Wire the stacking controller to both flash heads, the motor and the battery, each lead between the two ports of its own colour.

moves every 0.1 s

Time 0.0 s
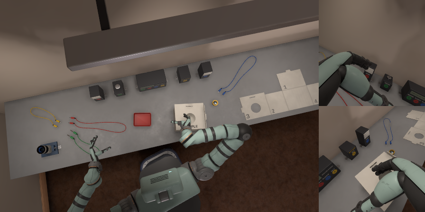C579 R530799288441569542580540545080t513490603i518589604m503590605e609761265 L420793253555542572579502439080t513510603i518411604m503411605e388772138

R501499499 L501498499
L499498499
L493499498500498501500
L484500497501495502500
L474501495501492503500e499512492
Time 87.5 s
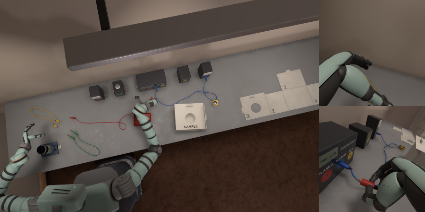C579 R488856330492590543598500518001t515529591i515547592m505538553e494841240 L308823274552562559575500433080t513510603i518411604m503411605e263813172

R500502502501500500500
R499506507502500501500
R498510512503500501500
R497513515504500501500
R496514517505500501500
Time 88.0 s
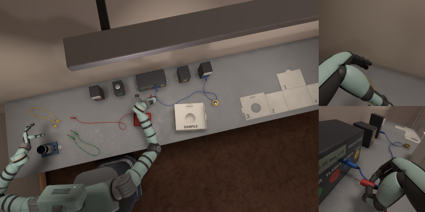C579 R487862336491587548598500518001t515529590i515547592m505538553e492840242 L308823274552562559575500433080t513510603i518411604m503411605e263813172

R496514518505500501500
R497511517505500501500
R497508514
R498504510502500500500
R499500506e498494506
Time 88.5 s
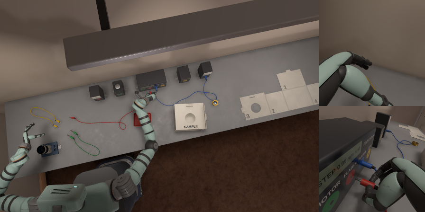C579 R486867345490585553598500518001t515529591i515547592m505538553e488839246 L308823274552562559575500433080t513510603i518411604m503411605e263813172

R499498502e500495504
Re499499502
hold
hold
R500499501
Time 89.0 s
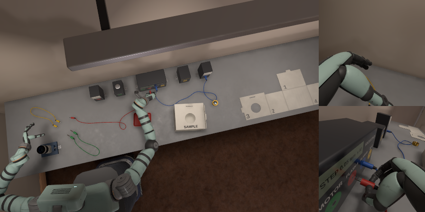C579 R485867345490584553598500518001t515529591i515547592m505538553e488838247 L308823274552562559575500433080t513510603i518411604m503411605e263813172

R500499502
R499498504
R499498505
hold
hold
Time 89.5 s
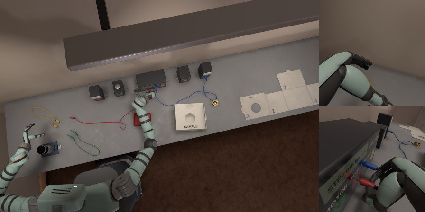C579 R485867348490584553598500518001t515529591i515547592m505538553e487837248 L308823274552562559575500433080t513510603i518411604m503411605e263813172

hold
R498498502
R496498505
R495498506
R494498506
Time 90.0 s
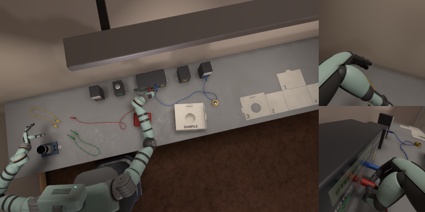C579 R484867349491584553598500517001t514529590i515547592m505538553e485837250 L308822274552562559575500433080t513510603i518411604m503411605e263813172

R495498507
R495498507
R495498505t505524481i507475476
hold
hold
R497498502
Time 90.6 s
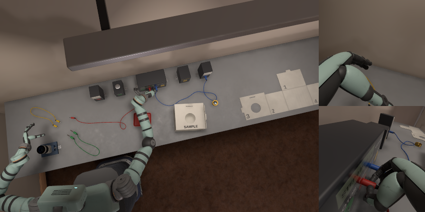C579 R484867351491584553599500517000t513530589i515548592m505538553e483836251 L308822274552562559575500433080t513510603i518411604m503411605e263813172

R499498500
R500498499
R500498497500499500500
hold
R500498498
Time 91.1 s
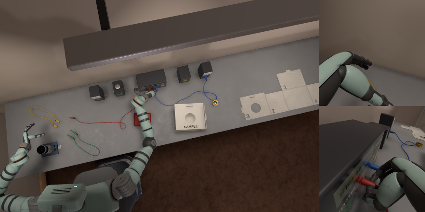C579 R484867350490584553598500518001t514529590i515548592m505538553e485836250 L308823274552562559575500433080t513510603i518411604m503411605e263813172

hold
Rt504523483i506476479
Rt502517490i504481487m500500499
Rt501506497i502493497
Rt500499500i500501500m500500501
Rm500500501
Rt500498500i499502500
Rt500498499i499502499
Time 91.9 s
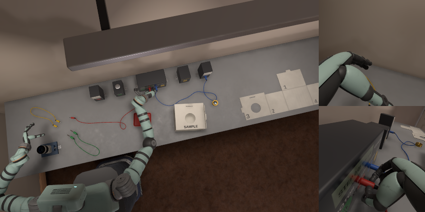C579 R484867350490584553598500518004t515527590i515550593m505538553e485836250 L308823274552562559575500433080t513510603i518411604m503411605e263813172

Rt500495499i499506499m500500501
Rt499491500i498511498m500499504
Rt499493501i499509499m500500505
Rt499496501i499505500m500500505
Ri500501500m500500505
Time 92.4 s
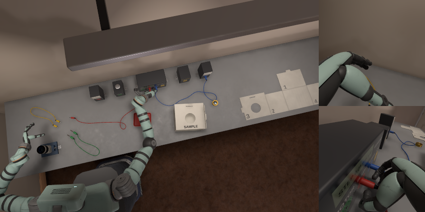C579 R484867350490584553598500518017t514519590i514560591m505537558e485836250 L308823274552562559575500433080t513510603i518411604m503411605e263813171

Ri500499500
Rm500500503
R500496498
R501492495m500500501
R503487490
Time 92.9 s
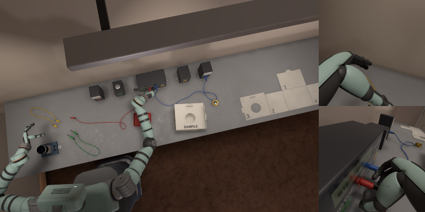C579 R484866349490584553598500518016t514519591i514559591m505537562e485836250 L308823274552562559575500433080t513510603i518411604m503411605e263813172

R503484484
R501482478500499500500
R498481474500497500500e515504485
R488485474500494500500e513505485
R477489476500490500500e508507487
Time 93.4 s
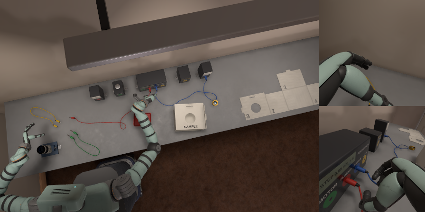C579 R484858339488584553598500522016t514519591i514559591m505537562e493839242 L308822274552562559575500433080t513510603i518411604m503411605e263813171

R465494480499486500500e503508491
R457497484499483500500e499507495
R452499485500481500500e497506497
R450499485500481500500e495505499
R451499485499481500500e493504502
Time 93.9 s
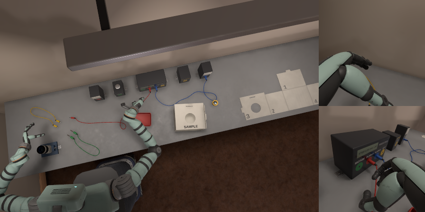C579 R459856328473584546585499552016t514519591i514559591m505537562e493843238 L308823274552562559575500433080t513510603i518411604m503411605e263813172

R451498486499481501500e492503503
R450498486500481501500e491502505
R450499486500481500500e490502506
R451499486500481500500e489502507
R451498486500481501500e487501508
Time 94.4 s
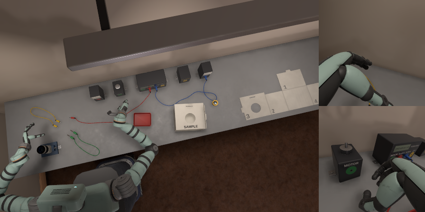C579 R433856321460585535565499576016t514519591i514559591m505537562e488845241 L308823274552562559575500433080t513510603i518411604m503411605e263813172

R451498486500481501500e486501509
R452498486500481500500e484500511
R451499486499481500500e482499511
R452498487499481501500e481498511
R454498487500482501500e481498511
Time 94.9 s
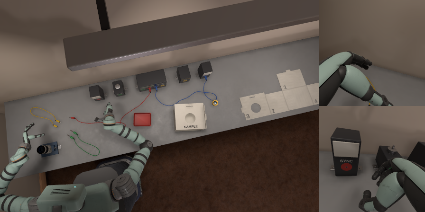C579 R403856313449585516530500595016t514519591i514559591m505537562e478845247 L308823274552562559575500433080t513510603i518411604m503411605e263813172

R459498488500484500500
R469498491500488500500
R478498493500492501500
R489498496500496501500
hold
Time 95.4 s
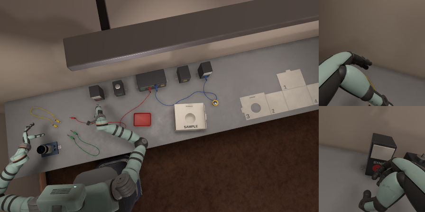C579 R387855308447585506511500599016t514519591i514559591m505537562e471844250 L307823274552562559575500433080t513510603i518411604m503411605e263813172

hold
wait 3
R502499500
hold
hold
hold
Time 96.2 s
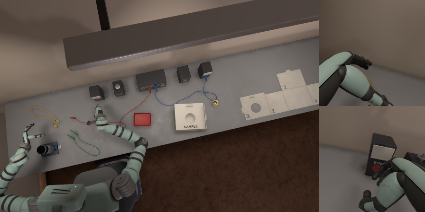C579 R387856308447585506511500599016t514519591i514559591m505537562e471844250 L308823274552562559575500433080t513510603i518411604m503411605e263813172

B500504500
B499515500
B498530500
B497543500
B497551501
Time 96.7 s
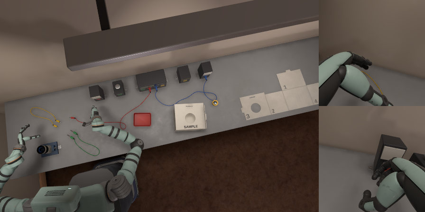C579 R377856305447584506511500599016t514519591i514559591m505537562e459844247 L297822271552562559575500433080t513510603i518411604m503411605e252813168

B497553501
B497549500
B498540500
B499527501
R506499500 B499512500
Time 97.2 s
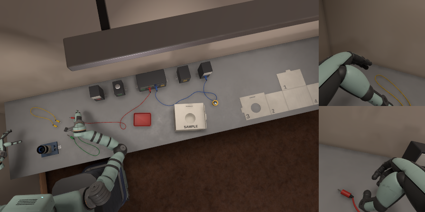C579 R353855298447585506511500599016t514519591i514559591m505537562e437844240 L273823264553561559575500434080t513510603i518411604m503411605e229813161

R505499500
hold
hold
hold
hold
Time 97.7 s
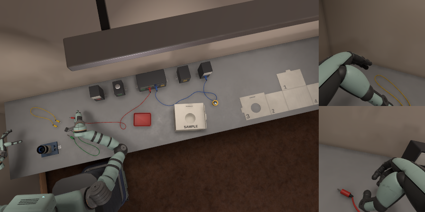C579 R353856298447585506511500599016t514519591i514559591m505537562e436844240 L273823264552562559575500434080t513510603i518411604m503411605e228813161

hold
hold
hold
R498504500
R493511501
